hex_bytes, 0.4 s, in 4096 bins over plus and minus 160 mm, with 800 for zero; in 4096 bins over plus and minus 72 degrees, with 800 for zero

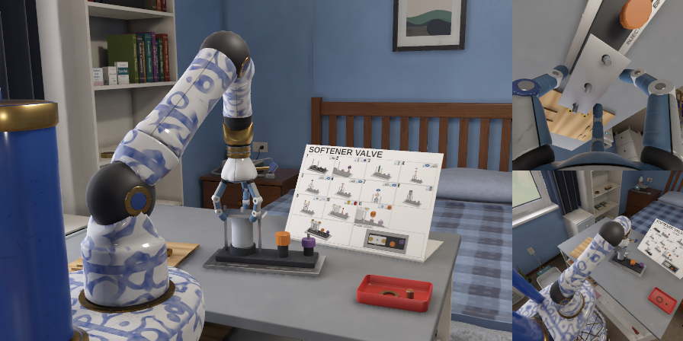R -48 372 1365, 0 100 0, -24 0 -97, 79, tips 0 -56 147, 38 22 146, -37 22 146. Base. Camera 510, 0 19 98, 100 2 0

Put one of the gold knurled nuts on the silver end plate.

7FF7FE7B780080080E5C180085180A7DE7F1810800800800800800800
